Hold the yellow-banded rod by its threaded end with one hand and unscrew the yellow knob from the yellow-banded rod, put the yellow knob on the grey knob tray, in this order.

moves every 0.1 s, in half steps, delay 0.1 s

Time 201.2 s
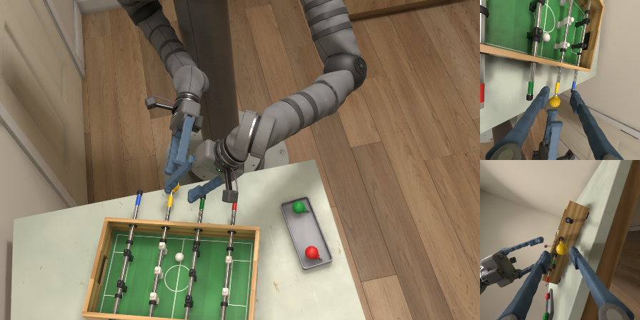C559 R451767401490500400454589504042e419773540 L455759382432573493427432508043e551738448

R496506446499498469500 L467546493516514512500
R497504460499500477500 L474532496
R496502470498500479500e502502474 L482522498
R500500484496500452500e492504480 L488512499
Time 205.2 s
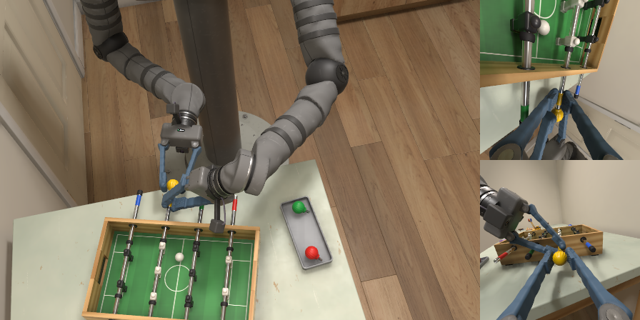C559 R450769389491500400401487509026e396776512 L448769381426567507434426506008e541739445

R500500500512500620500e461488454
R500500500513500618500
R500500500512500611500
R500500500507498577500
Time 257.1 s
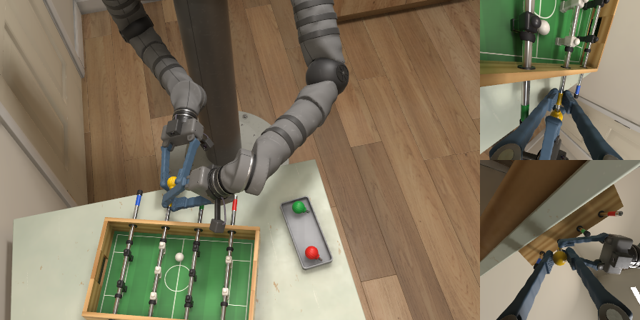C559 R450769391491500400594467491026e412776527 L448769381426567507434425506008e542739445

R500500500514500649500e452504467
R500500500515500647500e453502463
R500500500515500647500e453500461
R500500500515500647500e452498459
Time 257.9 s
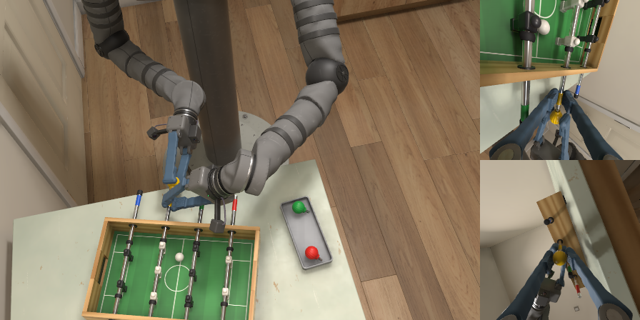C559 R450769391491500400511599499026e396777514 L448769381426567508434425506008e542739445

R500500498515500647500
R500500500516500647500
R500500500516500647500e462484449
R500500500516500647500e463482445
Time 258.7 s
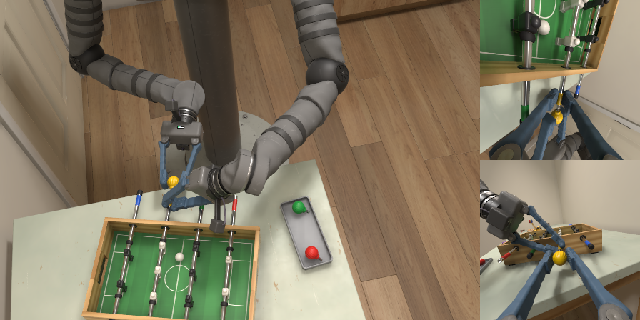C559 R450769391491500400401489509026e382771496 L448769381426567507434426506008e542739445

R500498498515500647500
R500498498512500638500
R500498498509500598500
hold
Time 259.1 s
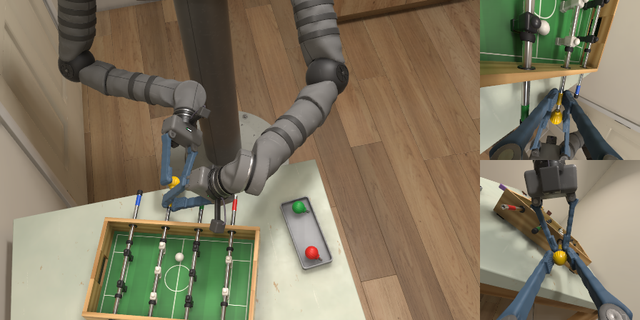C559 R450769391491500400445417505026e378767487 L448769381426567507434426506008e542739445

hold
R502498500500500502500
hold
R502500500498500491510
R502500500495500450509
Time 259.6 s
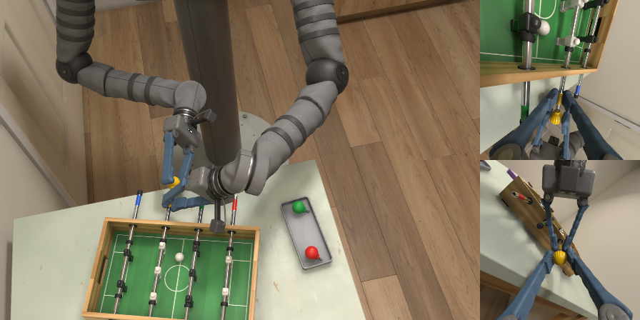C559 R450769391491501400456410504026e377766484 L448769381426567507434425506008e542739445

R502500500489500403500e513518534
R500498500486500368500
R498500500485500355500
R498500500485500353500
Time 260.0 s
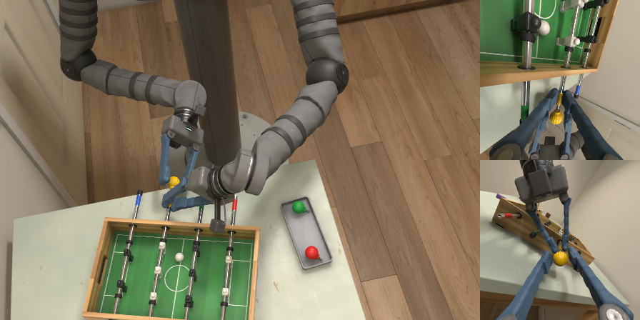C559 R450768391491500400420440507035e379768489 L448769381426567507434426506008e542739445

R500502502485500353500
R500502502485500353500e533522554
R502500502485500353500e533518552
R500500500485502353500e536516549
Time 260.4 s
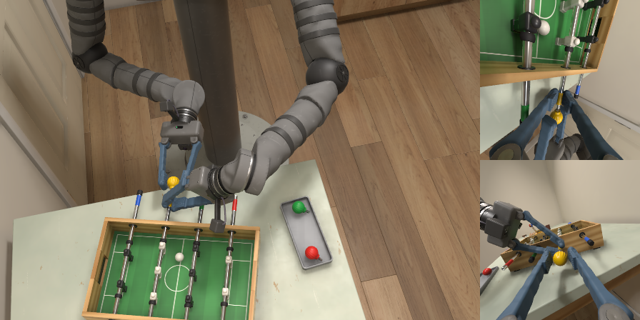C559 R450769391491500400404525509035e384773500 L448769381426567507434426506008e542739445

R500500500485500353500
R500502500485500353500
R500500502485500353500
R500500502485502353500e544510549
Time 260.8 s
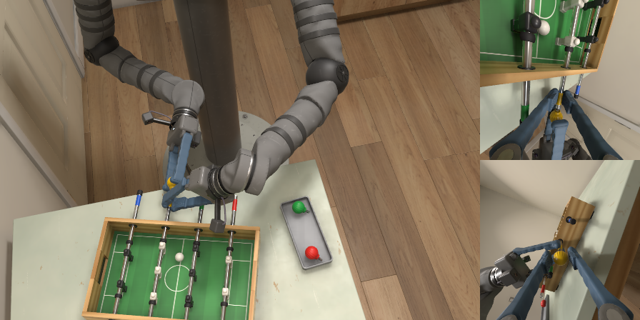C559 R450768391491500400459591504035e391775508 L448769381426567507434426506008e542739445

R498500502485502353500e543506544
R500500500485500353500e544504541
R500500500485500353500e546502541
R500500500485500353500e546500541
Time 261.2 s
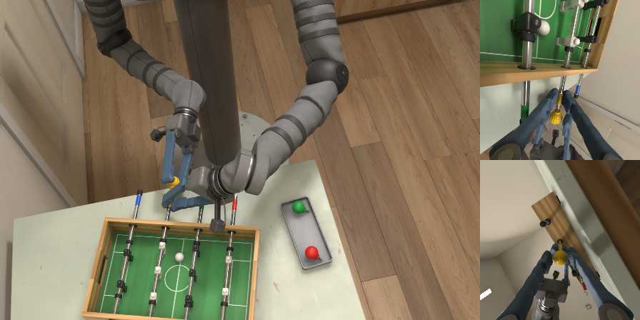C559 R450768391491500400546589496035e399777517 L448769381426567507434426506008e542739445

R500502500485500353500e547500539
R500500500485500353500e548498535
R500500500485500353500e548496533
R500500500485500353500e546494531
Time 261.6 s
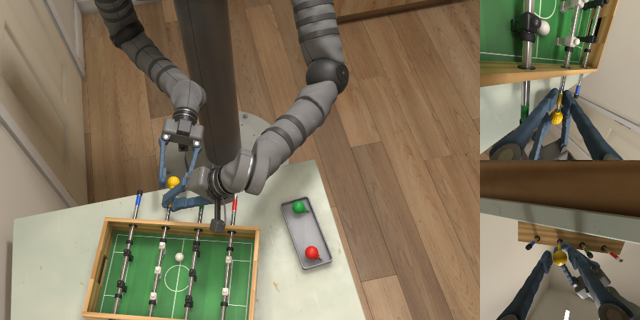C559 R450768391491500400598520491035e407777524 L448769381426567507434426506008e542739445

R500500500485500353500e545494528
R500502500485500353500e543492526
R500500500486500368465e538492523
R500500500494500452500e515498507
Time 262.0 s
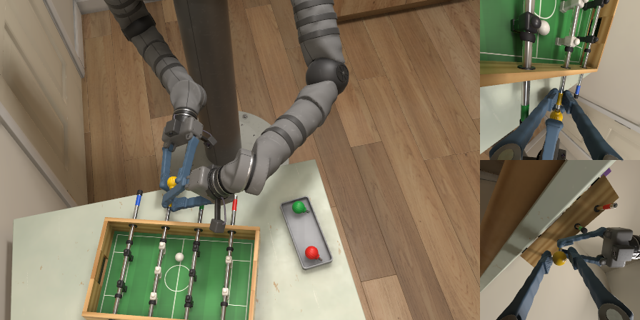C559 R450768391491500400576436493035e415776529 L448769381426567507434426506008e542739445

R500500500504500546500e485502493
R500500500511500617500e464508480
R500500500513500642500e457508474
R500500500515500647500e455506472
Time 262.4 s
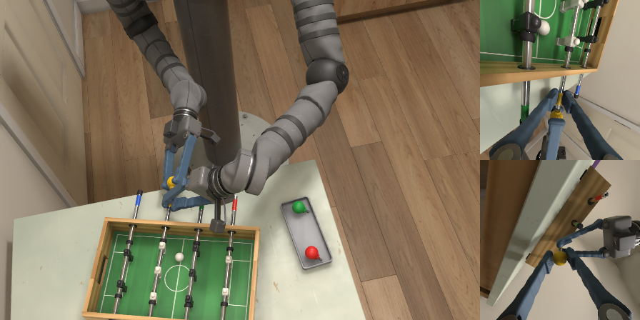C559 R450769391491500400578437493026e415776529 L448769381426567507434426506008e542739445

R500500500515500647500e454506467
R500500500515500647500e452504465
R500500500514500649500e453502463
R500500500514500649500e453500461
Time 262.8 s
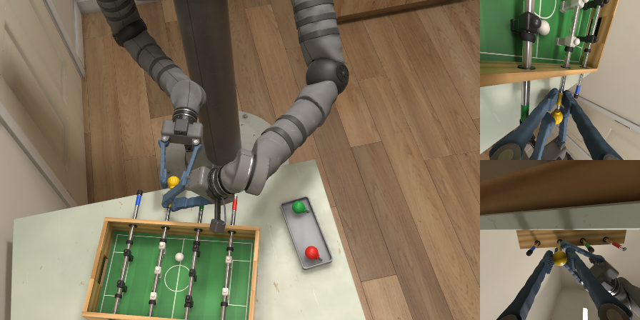C559 R450769392491500400597522491026e407777524 L448769381426567507434425506008e542739445

R500500500515500647500e452500459
R500500500515500647500
R500498498515500647500
R500498498515498647500
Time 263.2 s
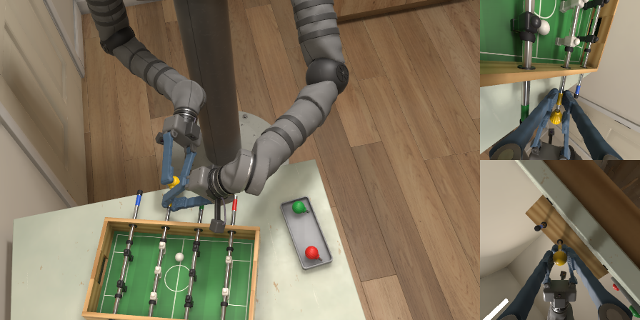C559 R450769392491500400543590496026e399777517 L448769381426567507434425506008e542739445

R500500498515498647500e454490451
R500498500515498647500e452488446
R500498500512500648500e455486445
R500498500512498648500e459484446
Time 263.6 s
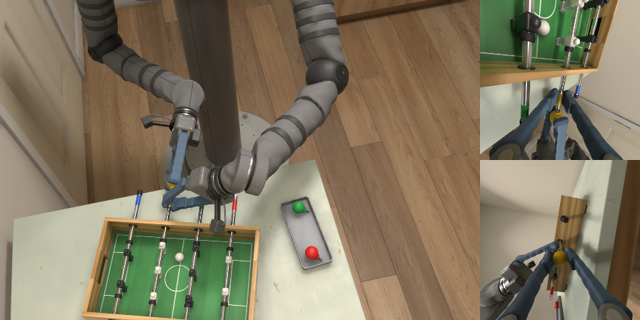C559 R450769392491501400457590505026e391775509 L448769381426567507434426506008e542739445

R500498498512498648500e461482446
R500498498515500647500e463480445
R500500498515500647500e467478444
R502500500515500647500e470476442
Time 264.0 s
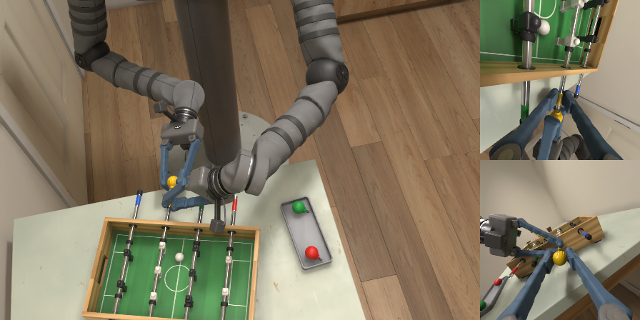C559 R450769392491500400403522509025e384773499 L448769381426567507434426506008e542739445

R500500500515500647500
R502498500515500647500
R500500500514498638500
R500500498509498598500
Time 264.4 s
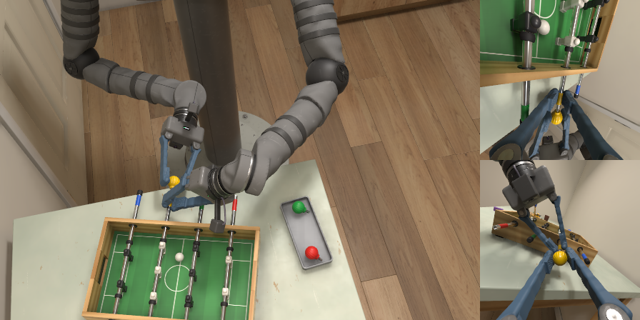C559 R450769392490500400422438507025e379768489 L448769381426567507434425506008e542739445

hold
R500500500501500515500
hold
hold
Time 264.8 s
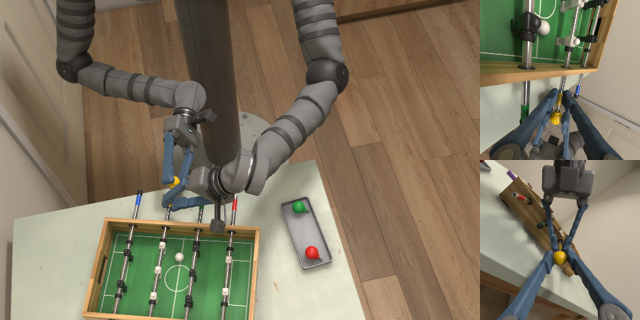C559 R450769391491500400456410504025e377766485 L448769381426567507434425506008e542739445

R502498500495500450510
R502498500492500400500e515520536
R502498500487500364500e522526550
R500500500485500353500e525526555
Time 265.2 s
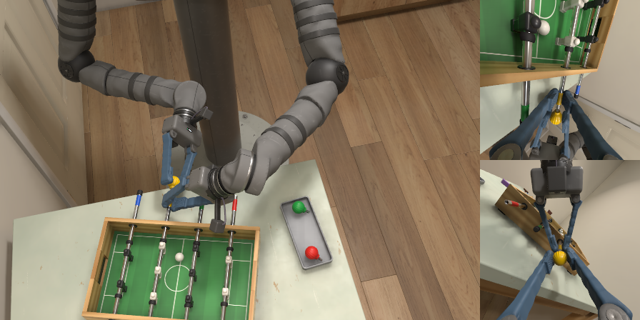C559 R450769391491500400435424506025e378767487 L448769381426567507434426506008e542739445

R500500502486500351500e530526558
R500502502485500353500e532524558
R500500502485500353500e534522557
R500500500485500353500e537520555
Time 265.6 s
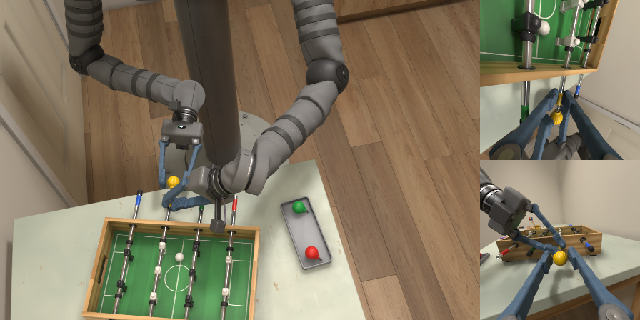C559 R450768392491500400400503509035e383772497 L448769381426567507434426506008e542739445

R498500500485500353500e537518553
R500500500485500353500e540516552
R500500502485502353500e542512550
R500502502485500353500
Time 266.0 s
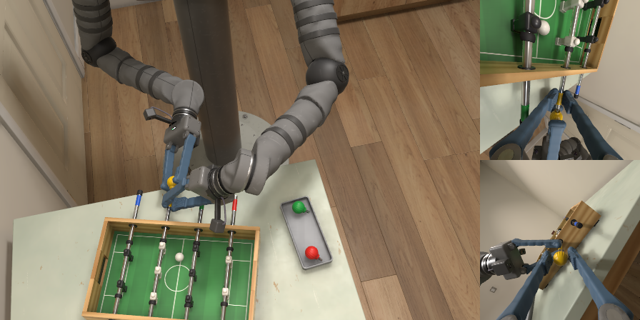C559 R450768391491500400440580505035e389775507 L448769381426567507434426506008e542739445

R500502500485500353500
R500502500485500353500
R500500500485500353500e548504543
R500500500485500353500e544502541
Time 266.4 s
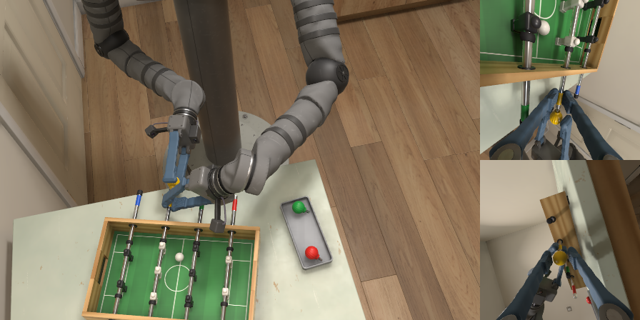C559 R450769392491500400525597498035e397777516 L448769381426567507434426506008e542739445

R500500500485500353500e545500537
R500500500485500353500e547498537
R500500502485500353500e548498535
R500500500485500353500e546496533
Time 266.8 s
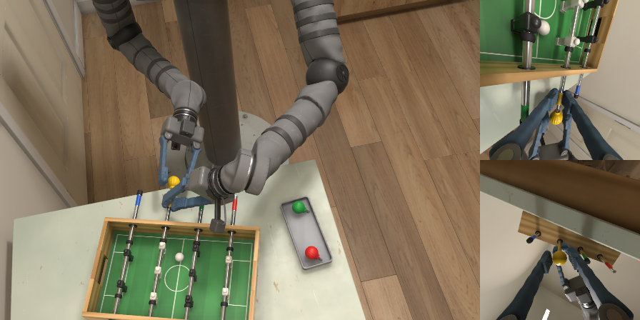C559 R450769392491500400591541492035e405777523 L448769381426567507434426506008e542739445

R500500500486500351500e544494530
R500500500488500368465
R500500500494500452500
R500500500504500548500
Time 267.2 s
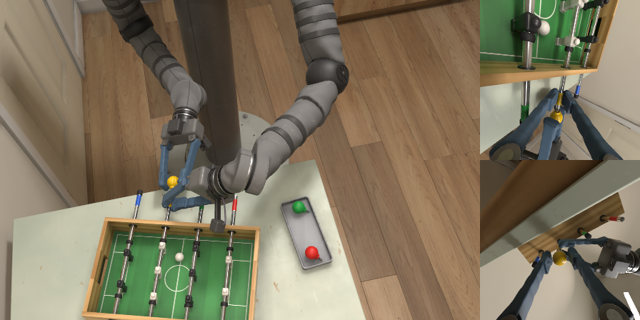C559 R450768392491500400589456492035e413776528 L448769381426567507434426506008e542739445

R500500500511500617500e461506475
R502500500513500642500e454506469
R502500500515500647500e451504464
R502500500515500647500e452504465
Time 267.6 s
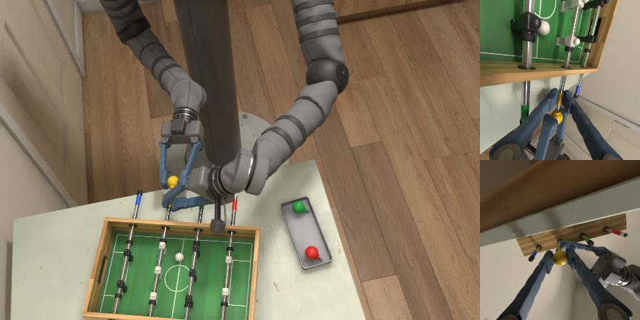C559 R450768392491500400600500491026e409777525 L448769381426567507434425506008e542739445

R500500500515500647500e451502462
R500500500514500649500e451500461
R500500500514500649500e452498459
R500500500514500649500e453496455
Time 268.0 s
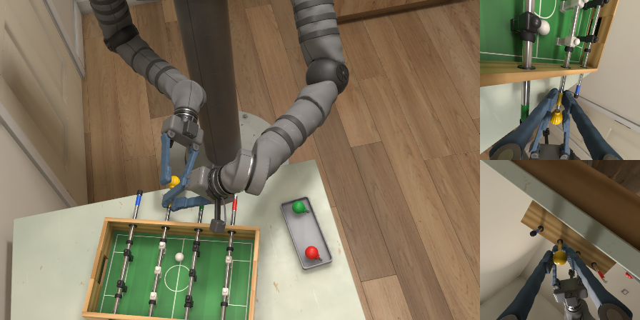C559 R450769392491500400562578494026e401777519 L448769381426567507434425506008e542739445

R500500500515500647500e455494453
R500500500515500647500e456492451
R500500500515500647500e457490452
R500500498515500647500e458488450
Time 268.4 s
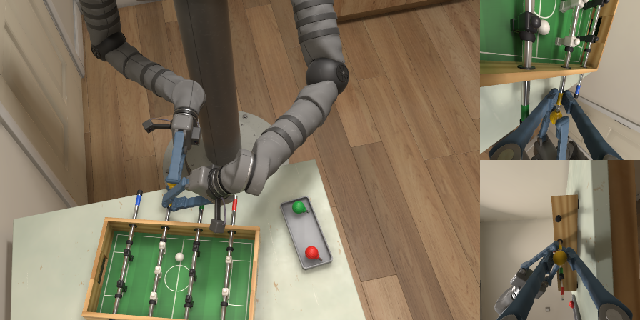C559 R450769392491500400478597502026e393776511 L448769381426567507434426506008e542739445

R500498498515500647500e460484448
R500498498515498647500e461482446
R500498500515498647500e461480444
R500498500515498647500e463478445
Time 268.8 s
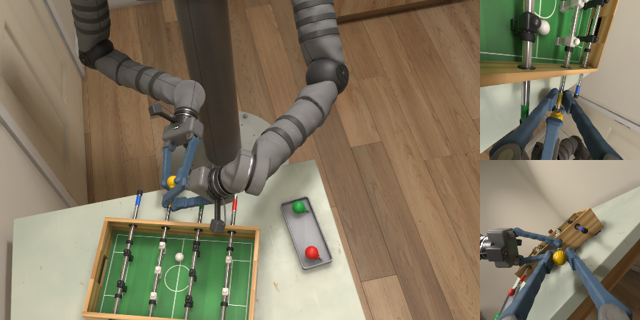C559 R450769392490500400410543509026e386774502 L448769381426567507434426506008e542739445

R500498500515500647500e468476442
R500498498514500649500
R502498498515498647500
R500498498514498638500
